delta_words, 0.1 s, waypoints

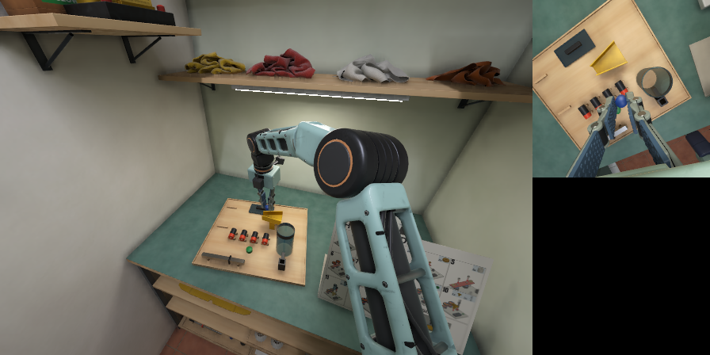R 4 515 575, 7 99 12, 87 0 -50, 19. Base. Camera 756, 0 56 83, 100 0 0

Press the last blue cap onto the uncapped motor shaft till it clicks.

R right 97 up 14 away 11 tipaway 0 close 19 B500500500
